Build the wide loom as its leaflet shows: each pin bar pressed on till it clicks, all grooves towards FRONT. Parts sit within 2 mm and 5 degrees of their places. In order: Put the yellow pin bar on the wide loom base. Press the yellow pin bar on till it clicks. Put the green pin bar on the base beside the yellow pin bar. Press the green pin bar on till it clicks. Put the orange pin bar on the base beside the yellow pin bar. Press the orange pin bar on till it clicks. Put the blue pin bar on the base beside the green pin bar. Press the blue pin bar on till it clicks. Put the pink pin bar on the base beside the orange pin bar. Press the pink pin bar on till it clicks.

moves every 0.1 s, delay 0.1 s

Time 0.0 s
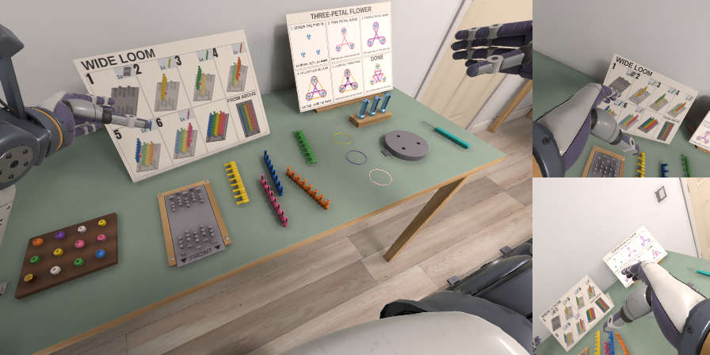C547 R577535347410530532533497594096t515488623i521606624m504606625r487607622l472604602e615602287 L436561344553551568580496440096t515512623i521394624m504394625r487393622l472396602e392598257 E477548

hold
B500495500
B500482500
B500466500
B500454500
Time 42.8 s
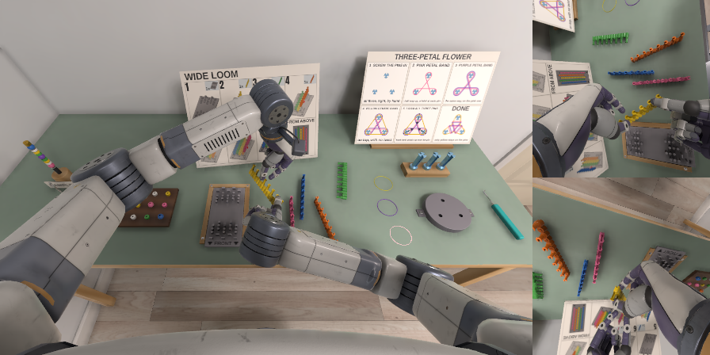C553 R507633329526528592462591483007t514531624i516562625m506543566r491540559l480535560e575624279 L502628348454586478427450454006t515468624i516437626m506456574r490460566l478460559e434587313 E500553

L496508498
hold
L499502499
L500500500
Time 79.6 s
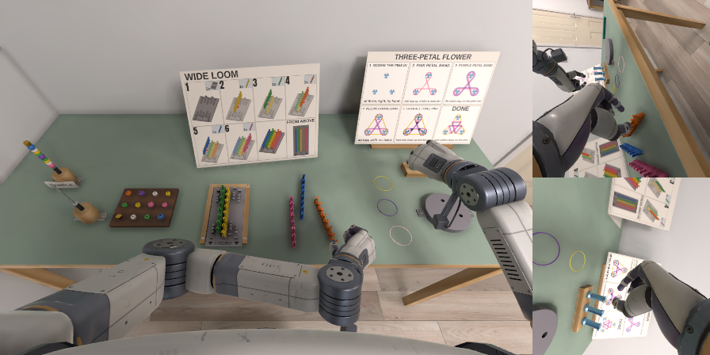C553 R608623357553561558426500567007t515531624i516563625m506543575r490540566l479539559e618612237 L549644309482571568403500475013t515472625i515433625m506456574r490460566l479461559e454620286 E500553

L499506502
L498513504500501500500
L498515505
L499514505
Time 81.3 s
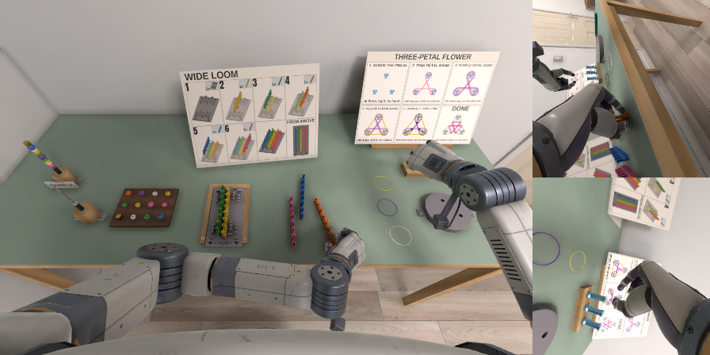C553 R608623357553561558426500567007t515531624i516563625m506543575r490540566l479539559e618612237 L548655313483571568403500476005t515468625i515438626m506456574r490460566l479461559e450621284 E500553

Lt500495500i501506500
Lt500495500i501507500
Lt500495498i501507498
Lt501487495i502514494m500500498r500500498l500500498
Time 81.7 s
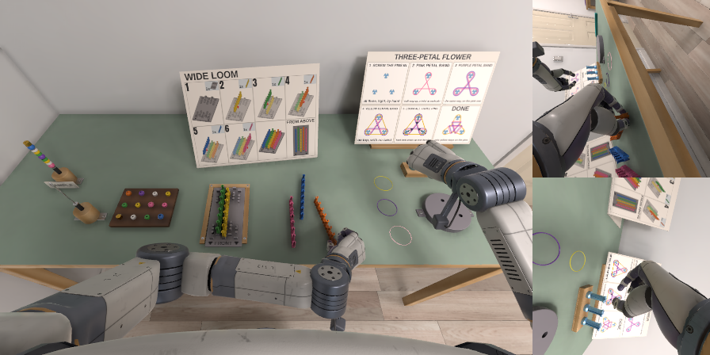C553 R608623357553561558426500567007t515531624i516563625m506543575r490540566l479539559e618612237 L548655313483571569403500476000t515464625i516442627m506456574r490460566l479461559e450621284 E500553

Lt503479491i504521490m500500497r500500497
Lt502481493i503518492m500500497l501500497
Lt501489496i502512495m500500497r500500497
Lt501491497i502510496m500500497r500500497l501500498
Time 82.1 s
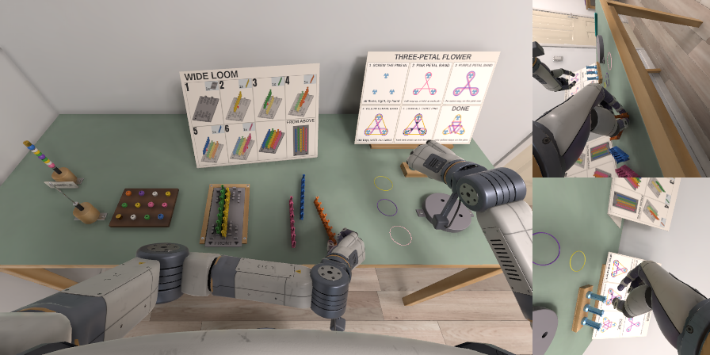C553 R608623357553561558426500567007t515531624i516563625m506543575r490540566l479539559e618612237 L548655313483571568403500476000t515463624i516443626m506456571r490460563l479461557e450621284 E500553

Lm500500497r500500497l500500498
Lm500500497r500500497l500500498
Ll501501502
Lm500500498l501501502
hold
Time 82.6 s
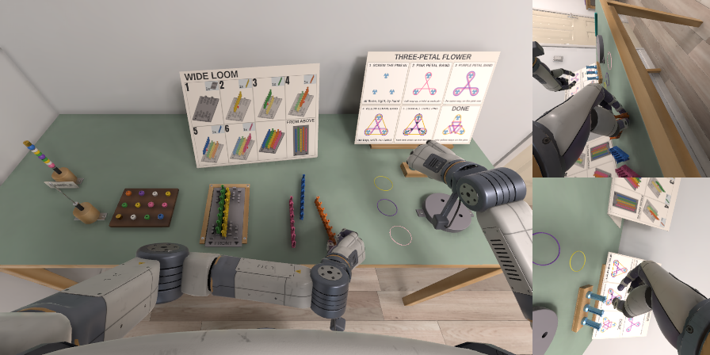C553 R608623357553561558426500567007t515531624i516563625m506543575r490540566l479539559e618612237 L548655313483571569403500476000t515464624i516443625m506456567r491460560l480461555e450621284 E500553

Ll501501502
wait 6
L500490500
L500480500
L501475500e503494508
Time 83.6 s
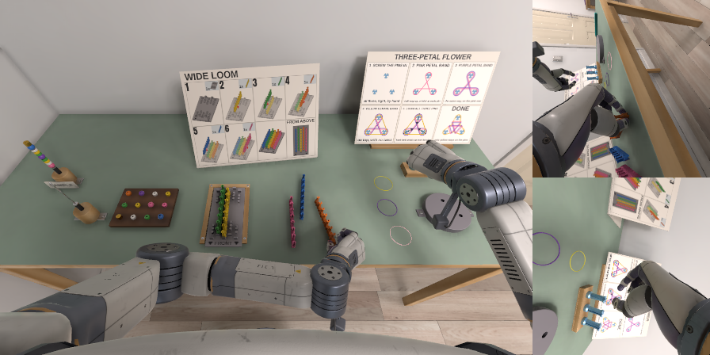C553 R608623357553561558426500567007t515531624i516563625m506543575r490540566l479539559e618612237 L547654313483571568403500476000t515464624i516443625m506456566r491460560l480462558e450621284 E500553

L500478500e503494508
L500487501
hold
hold
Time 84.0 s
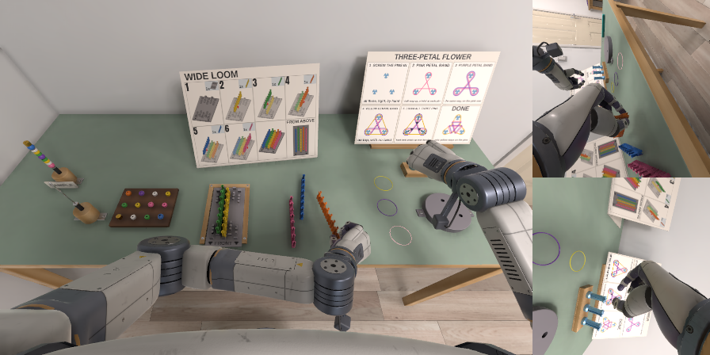C553 R608623357553561558426500567007t515531624i516563625m506543575r490540566l479539559e618612237 L548646313483571568403500476000t515464624i516443625m506456566r491460560l480462558e451619287 E500553

L500500500501500500500
hold
hold
R494501499500494496500 L500486500
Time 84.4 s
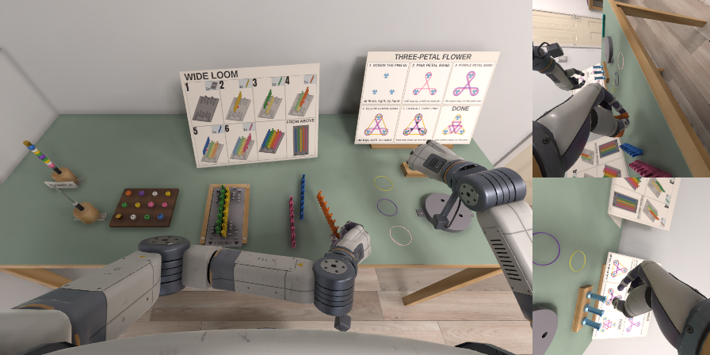C553 R608623357553561558426500567007t515531624i516563625m506543575r490540566l479539559e618612237 L548646313483570569403500476000t515464624i516443625m506456566r491460560l480462558e451619287 E500553

R487501497500488492500 L499473501500501501500
R480501496500482487500 L494470507503507505500
R475501495499478484500 L487476514505513510500
R472502495499475482500 L482486520507517513500
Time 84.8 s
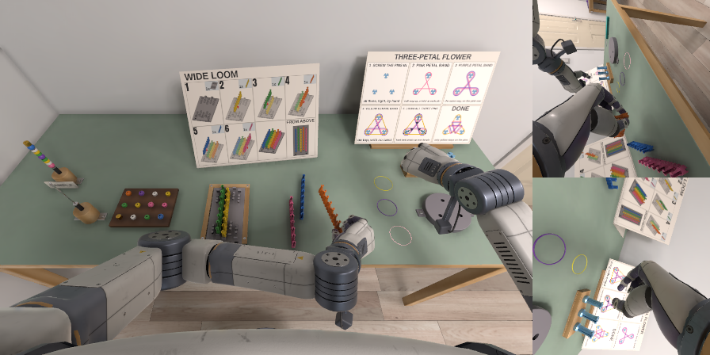C553 R603623356550556566417509555007t515531624i516563625m506543575r490540566l479539559e622608236 L547637314484569571402498480000t515464624i516443625m506456566r491460560l480462558e451617291 E500553

R471502496499473481500 L481495521508519514500e473472528
R470502495499472481500e521467513 L481500521508520515500
R470501495499472481500e517470516 L481501522508520515500
R471501495499472481500e512474519 L480501522507520515500
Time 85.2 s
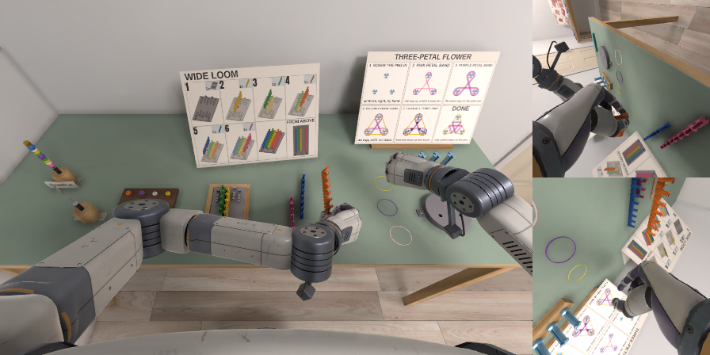C553 R590623355535544582408534521007t515531624i516563625m506543575r490540566l479539559e632594239 L539633323491558581402478505000t515464624i516443625m506456566r491460560l480462558e441605302 E500553

R471501496499471480500e508481521 L480501522507520514500
R471501496499472480500 L480501521507520514500
R471500496499472481500 L481501521507519514500
R471500497499472480500 L480500523508519515500
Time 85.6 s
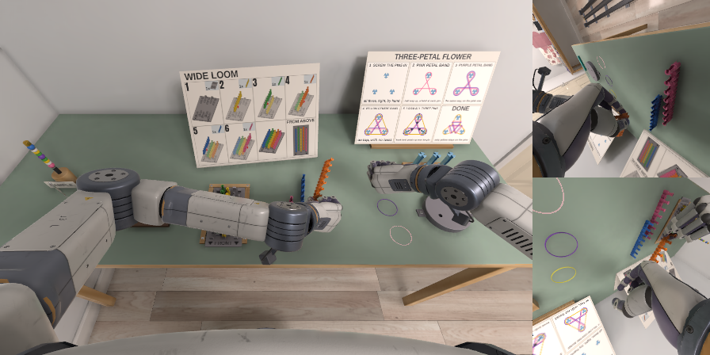C553 R577624353512538592421559485007t515531624i516563625m506543575r490540566l479539559e635586248 L531633332505548588414457528000t515464624i516443625m506456566r491460560l480462558e429592309 E500553

R471500497499472480500 L480501522508520515500
R470500498499472480500 L480501523508520515500
R470500498499472481500 L480501522507519514500
R470500498499472481500 L481500522507519514500
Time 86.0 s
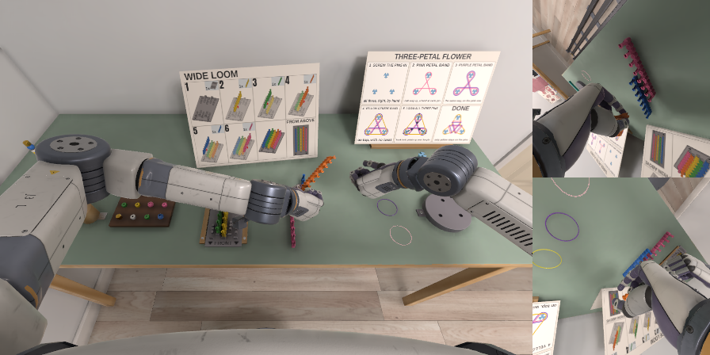C553 R563624351485539591453578458007t515531624i516563625m506543575r490540566l479539559e632588258 L524633341521540589437436543000t515464624i516443625m506456566r491460560l480462558e422577314 E500553

R471499498499472480500 L482500521507518513500
R471499498499473480500 L486502516505514511500
R471499499499474481500 L490503511503509507500
R472501501499477483500 L496502505502505504500
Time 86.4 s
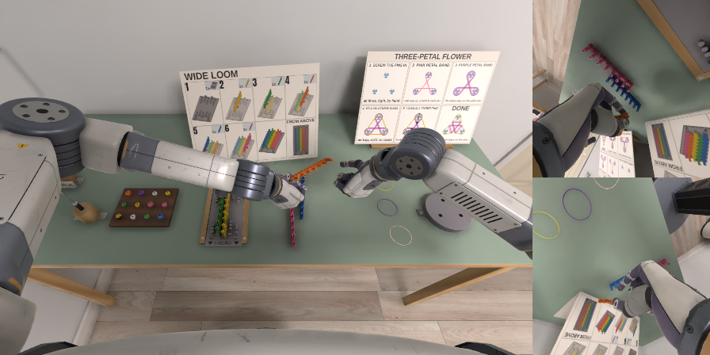C553 R550624350462548579497585447007t515531624i516563625m506543575r490540566l479539559e625591272 L517633349536537586462422549000t515464624i516443625m506456566r491460560l480462558e419562316 E500553

R475503504500481486500
R481507509500489492500 L500500500
R487510511500495497500
R493507508
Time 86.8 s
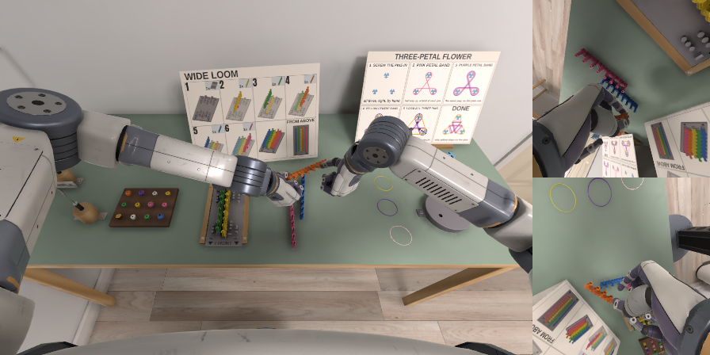C553 R540626351453557567528582451007t515531624i516563625m506543575r490540566l479539559e617593284 L516634350538536585467420549000t515464624i516443625m506456566r491460560l480462558e419560316 E500553

R497503503500500500500
hold
hold
hold
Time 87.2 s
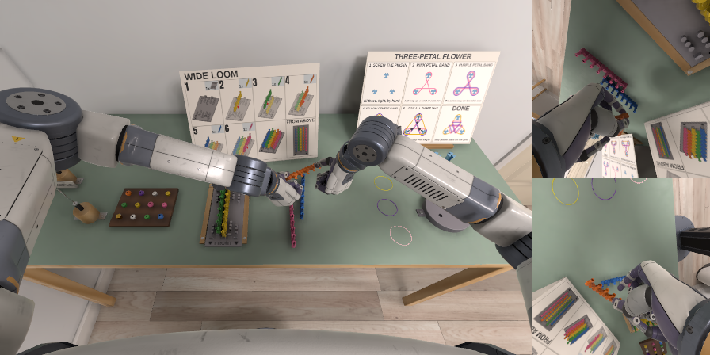C553 R537628353452557567529582451007t515531624i516563625m506543575r490540566l479539559e614594286 L516634351538537585467420549000t515464624i516443625m506456566r491460560l480462558e419560316 E500553

hold
R498504503501502501500
R495509506503503502500
R494510508
R494508508501501501500
